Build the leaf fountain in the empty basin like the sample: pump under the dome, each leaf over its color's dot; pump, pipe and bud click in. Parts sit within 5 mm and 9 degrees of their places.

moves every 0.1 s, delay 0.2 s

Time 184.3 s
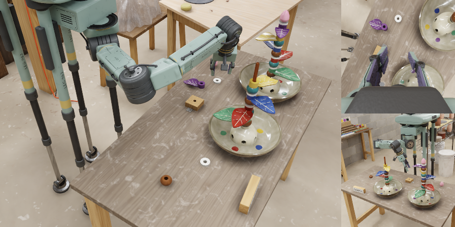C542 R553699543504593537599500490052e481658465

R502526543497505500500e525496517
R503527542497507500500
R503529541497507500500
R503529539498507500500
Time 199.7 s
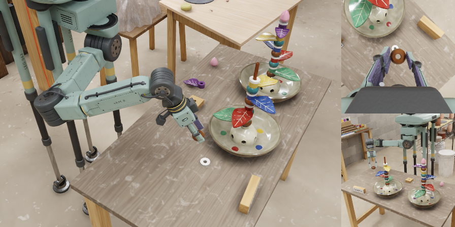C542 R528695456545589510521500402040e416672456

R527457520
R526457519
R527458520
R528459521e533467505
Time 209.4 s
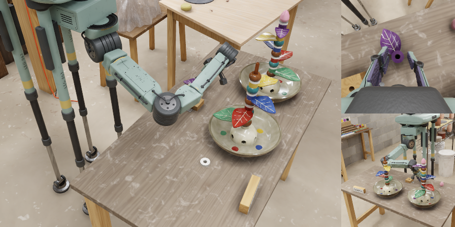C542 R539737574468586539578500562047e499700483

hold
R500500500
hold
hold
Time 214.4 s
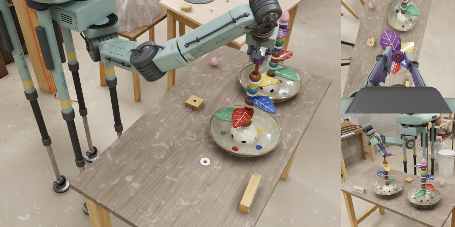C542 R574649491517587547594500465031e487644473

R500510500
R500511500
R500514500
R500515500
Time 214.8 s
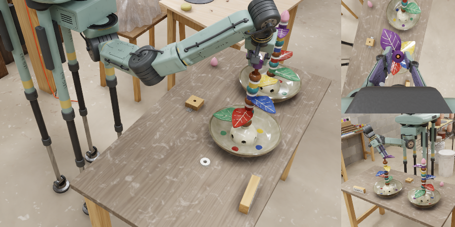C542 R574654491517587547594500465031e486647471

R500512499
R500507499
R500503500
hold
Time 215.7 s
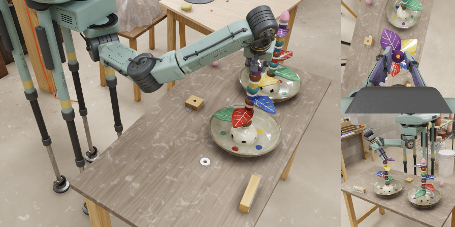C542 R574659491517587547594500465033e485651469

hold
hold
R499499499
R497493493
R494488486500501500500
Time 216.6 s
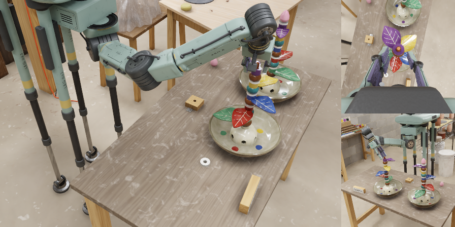C542 R569657484517589543593500462046e478647467

R474543480496503502500e466522481
R474543480497502501500e468524484
R474543480499502501500e469525487
R474545480e468527489
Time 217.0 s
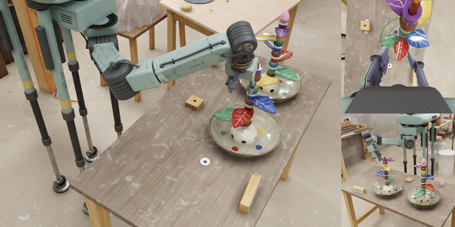C542 R557674474517592534590499456052e463656458

R476544482500501501500
R477545484
R479547487499503501500e474528495
R481550490498504501500
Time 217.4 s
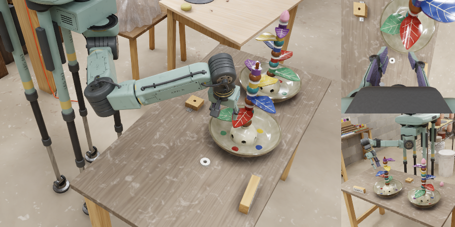C542 R546694465517593533589500454052e449668454

R484549493497504502500e478523500
R486547495497504502500e481518500
R488539496497504502500
R491529497497503502500
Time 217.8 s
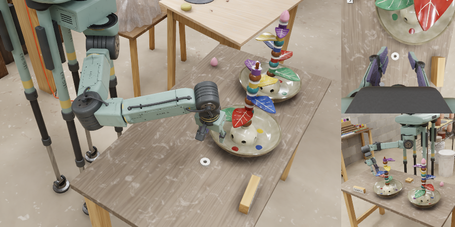C542 R538716461517594529586500449052e439679454

R495517498498502501500
R497510499
hold
R500501500
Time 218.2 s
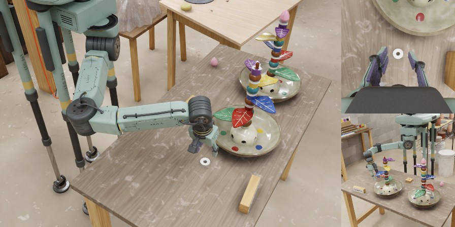C542 R535727460517595525584500446052e436683454

hold
hold
hold
R501507500
R501515501
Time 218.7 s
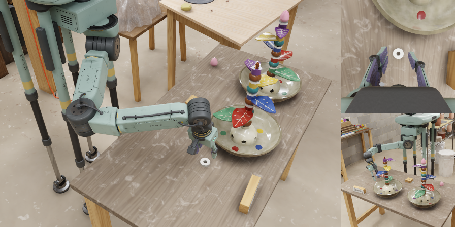C542 R535728460517595525584500446052e436684454

R501520501e501506501
R501521500
R500517500
R500512500
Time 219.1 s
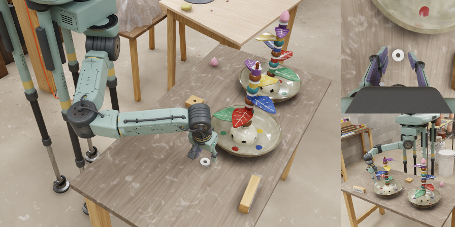C542 R535736460516595526584500446052e436687455

R500506500
hold
hold
R500500500500500500479
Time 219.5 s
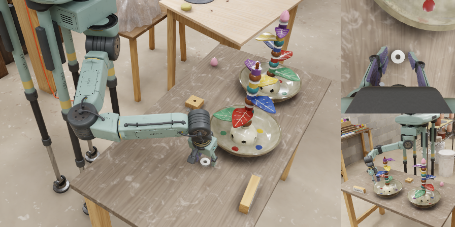C542 R535739460517595526584500446052e435689455

hold
hold
hold
hold
hold
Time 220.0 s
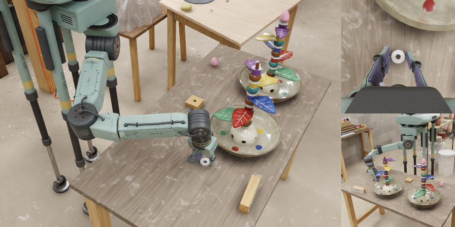C542 R535739460516595526584500446035e435689455

hold
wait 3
R501490501501501499500
R502478502502503498500
R504465505503505498500
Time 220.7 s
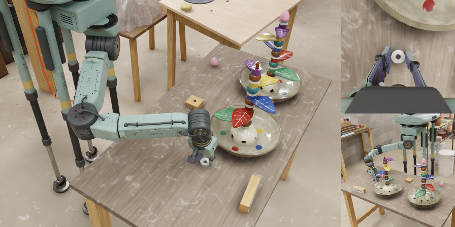C542 R535738461517595526584500446034e435688455

R506456508503505498500e504480497
R509450511503505499500e506475497
R510449512502505499500e509476498
R511449512501504499500e512474498
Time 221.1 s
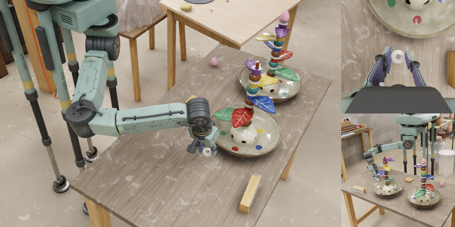C542 R537721463521594528580500440034e436681454

R512447513501503499500e514471499
R513449513501503500500e517471501
R514449513501504500500e518470502
R516451514500503500500e521472504
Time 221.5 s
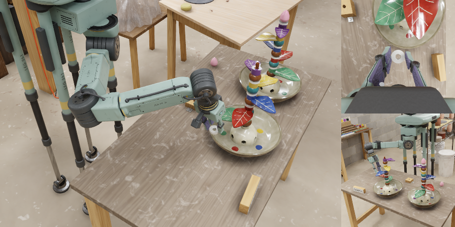C542 R542698469524593528576500435034e443668454

R518450514499502500500e524467507
R518452515499502501500e526466510
R520452515499502501500e527467512
R522452515499502500500e530467515
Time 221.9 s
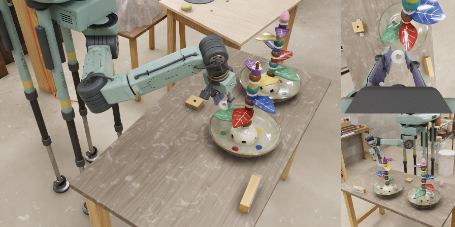C542 R550676475525593527573500432034e453654457

R524454516499502500500e531469518
R526457517e533471521
R528460518500501500500e535473524
R528470518500502500500e531479523
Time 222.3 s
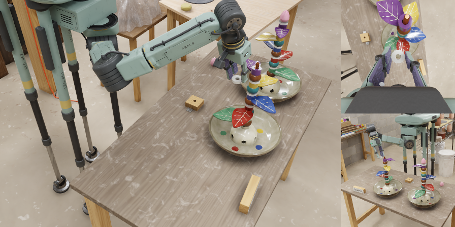C542 R560655482524594525571500430034e468639465

R526480517500503499500
R520489513500503499500
R513494509500503499500
R507497504500503499500
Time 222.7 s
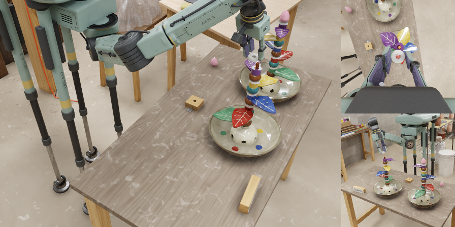C542 R571642490525594525569501428034e480632474

hold
R500500500
hold
hold
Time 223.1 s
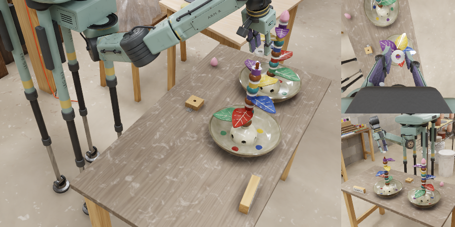C542 R574641491526594524567500426034e481632475

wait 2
R500508501498500502500
R501516501497500504500
R501518501497500503500
R500516500
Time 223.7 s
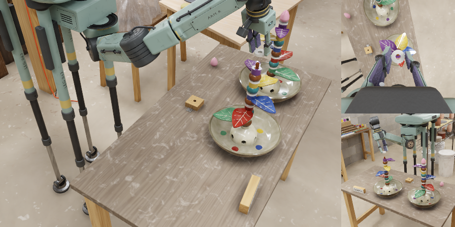C542 R574644492525594522567500426034e482633475

R500512500e496504496
R500508500e497501498
R500508500
R500508500
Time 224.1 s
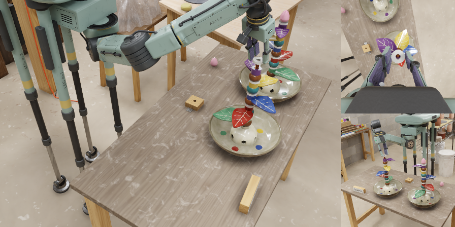C542 R574650492523595520567500426034e481635473

R500509500
R500509500
R500507500
R500504500
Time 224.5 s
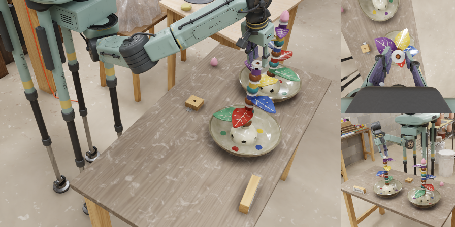C542 R574654492523595520567499426034e480637472

hold
hold
hold
R500500500500500501516
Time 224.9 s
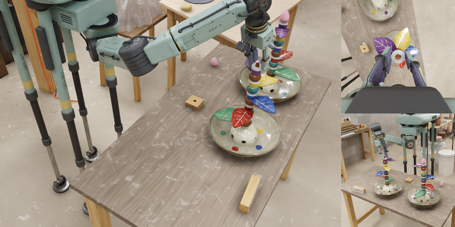C542 R574656492523595520567500426034e480638471

hold
hold
hold
hold
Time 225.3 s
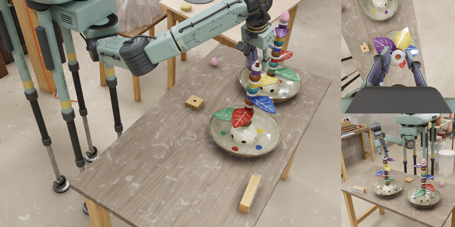C542 R574656492522595520567500426046e480638472

hold
R497496497
R491489492
R484482497500502499500
R479479510501506499500e480487496
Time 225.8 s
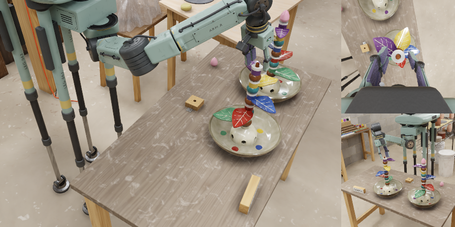C542 R573654491522595520567500426050e479637471

R478483526501508499500e479487496
R481492541501507499500e484492497
R485502549502504499504e490496498
R487509552502503499500e499505497
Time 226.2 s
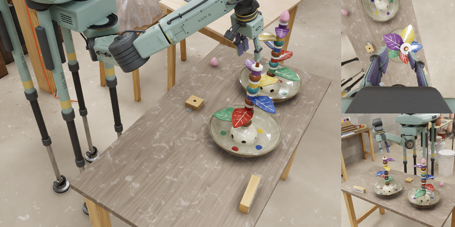C542 R564647498526595519560499420050e471632470

R488513552502503499500e507512497
R490517550502502499500
R492522549501501499500
R492525548501501499500e517515500
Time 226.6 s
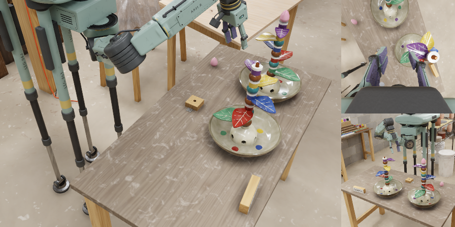C542 R559651521529594519556500417054e472635469

R493528547502501499500e520518501
R494531545
R495532543501501499500
R495534544
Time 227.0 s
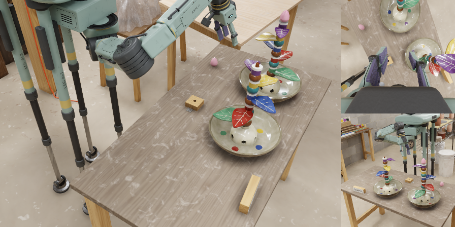C542 R555663541531593519554500416054e479640470

R496534542e519502511
R497535542501500500500e521500514
R498535542
R499534541
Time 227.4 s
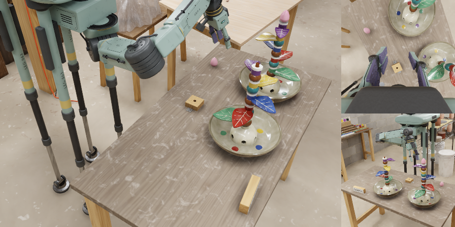C542 R553678560532593519553500415054e488640475

R500535542500501500500
R501534543e529502526
R502533542e529504529
R502533542501501499500e528506530
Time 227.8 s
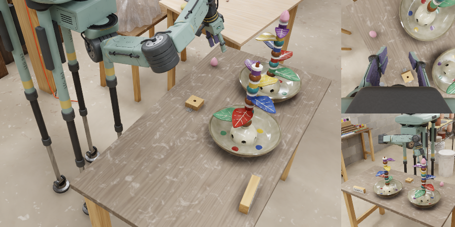C542 R553693579532593519552500415054e501641486

R503534542e528508534
R504534543501502499500e528511537
R505533541501502499500e526513537
R504533538501502499500e523515537
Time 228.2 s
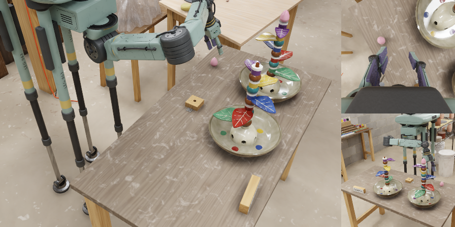C542 R554708598532593519551500414054e513645501

R504530532501503498500e518514532
R504524525501503498500e513512526
R503516517
R502510509
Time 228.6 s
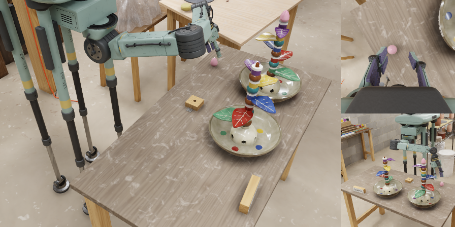C542 R555722614535592519547500412054e522651515

R501505504500500499500
R501501501
hold
hold
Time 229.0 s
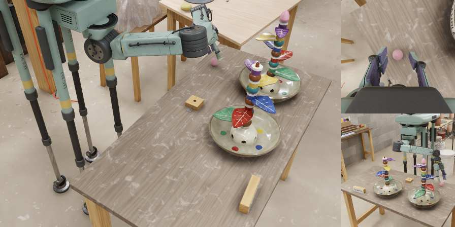C542 R556726618536592518546500411054e523653518

hold
hold
R500508500
R500516501
R500520501501501500500
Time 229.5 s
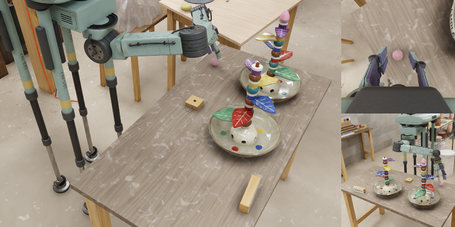C542 R556727618536591518546500411054e523653518

R500520501e502508502
R500517500500500500500e502507503
R500512500e501505500
Re501504501
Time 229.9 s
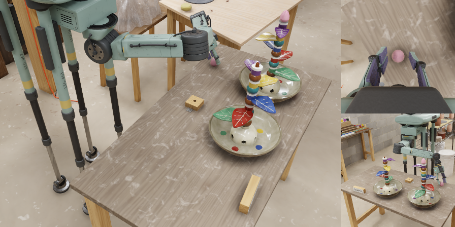C542 R556735618536591519545500411054e524658519

R500501500
hold
R500501500500500500472
hold
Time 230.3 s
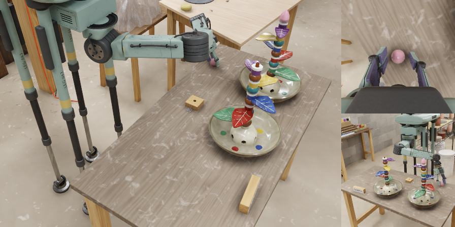C542 R556737618536591519546500411054e525659519

hold
hold
hold
hold
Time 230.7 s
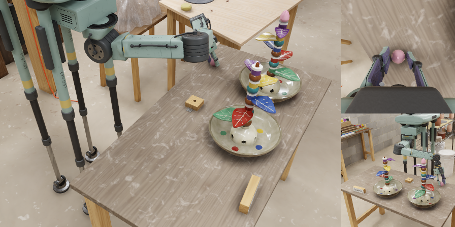C542 R556737618536591519546500411035e525659519

hold
hold
hold
hold
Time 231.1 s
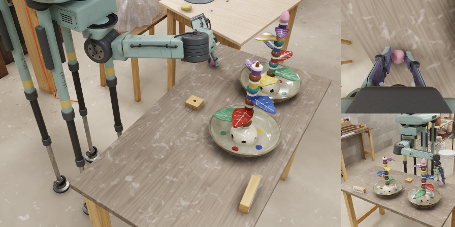C542 R556737618536591519546500411034e525659519

R501490497
R501480492
R502472482e490481481
R503469473500499501500
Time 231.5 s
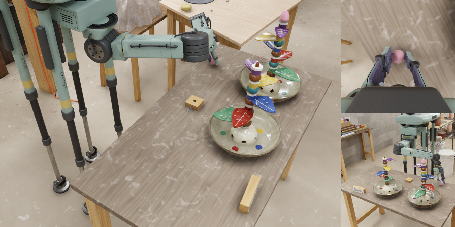C542 R556733616536591519546500411034e524657517

R504467467499499501500
R505466463
R506467462e478484467
R506468461e476484468
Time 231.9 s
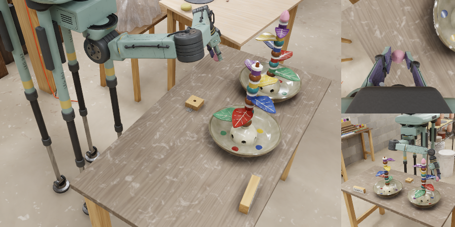C542 R558718602536592519546500411034e516649504

R505467460e474486469
R505467461e474489471
R505467462e474491473
R506466462500500500500e478502474
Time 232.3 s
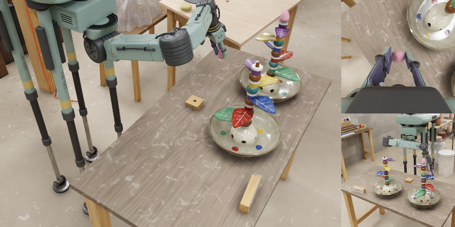C542 R560704585535592519546500411034e505643490

R506466461e481511475
R506468462
R506467462500500500500
R506466462
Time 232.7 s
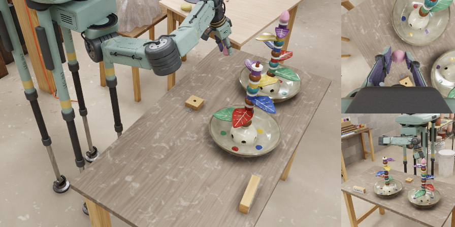C542 R562689568536592519547500412034e495644479

R506466461
R507467461e481494489
R507468461500500499500e483494491
R506468461e484494492
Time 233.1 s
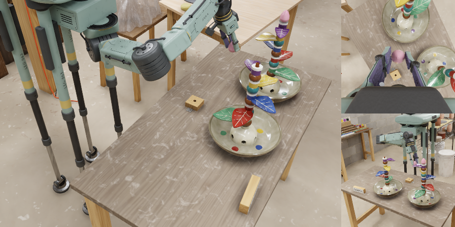C542 R565674551536591520547501412034e487643473

R506469461
R507468460
R508471459
R508473458499500501500
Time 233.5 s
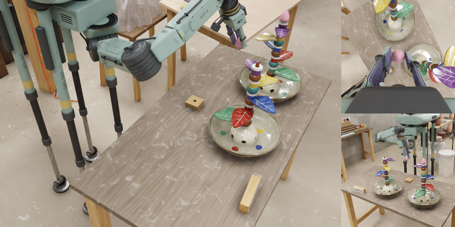C542 R568660533536591520547501412034e481641470

R508475457e495491501
R508477456499500500500e495491501
R508481454499500500500e497494501
R508484453e499495502
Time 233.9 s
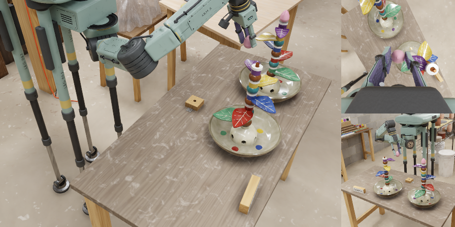C542 R571648514535592520548501412034e478638470

R506489459499501500500e498497501
R504493465500502499500e497498499
R502497476
R501498484
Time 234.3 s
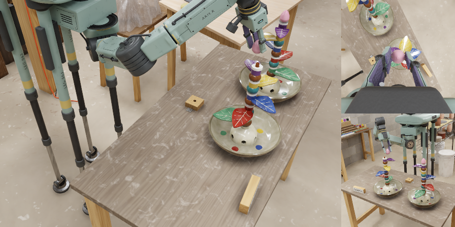C542 R573643496535592519547501412034e478637471

R500499492
hold
hold
R500500500500501500500
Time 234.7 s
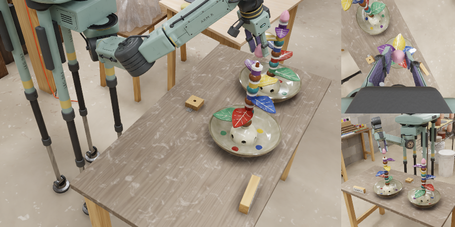C542 R573642491536591519546500411034e477637470

hold
hold
hold
R501506501
R501512501
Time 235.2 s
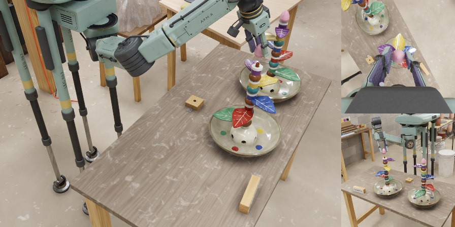C542 R573642491536591519546500411034e477637470

R500512500
R500510499
R500508500
R500508500
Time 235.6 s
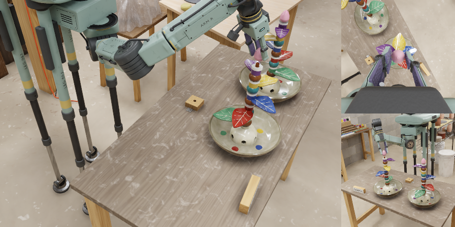C542 R574647491536591519546500411034e476640468

R500508500
R500507500
R500507500
R500507500
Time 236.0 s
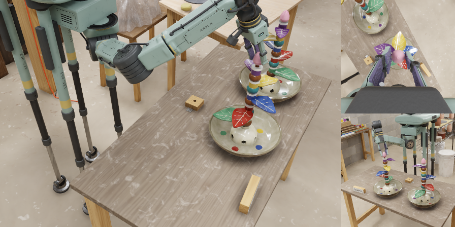C542 R574650491536591519546500411034e476642467

R500506500
R500507500500500500500e496501498
R501509499
R501511499
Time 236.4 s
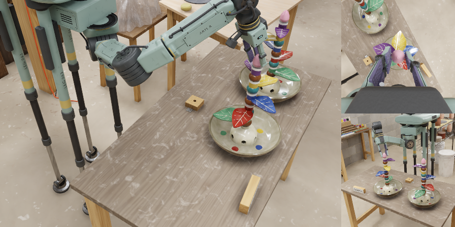C542 R574652492537591519546500411034e475643466

hold
hold
hold
R502506500
